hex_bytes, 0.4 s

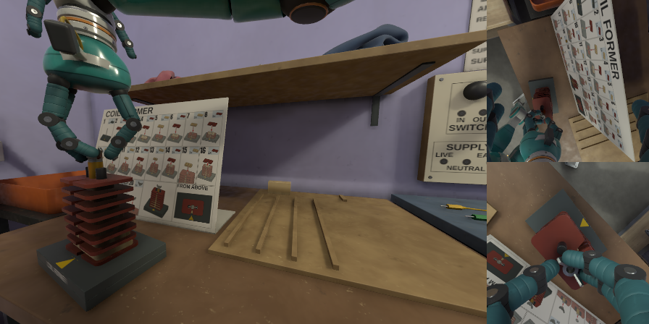R -215 6 238, 0 100 -3, -88 -2 -47, 11, tips 0 -17 144, 12 3 142, -12 20 148. L -319 -219 361, 4 99 15, 59 -14 79, 126, tips 0 75 145, 12 -74 147, -12 -74 147. Base. Head -3 6. Camera 182, 0 10 100, 100 0 0

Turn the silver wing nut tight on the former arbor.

8048027EE800800800B648007D480B8008B182880081E7FD800800800800800800000800800800800800800800800800800800800800800
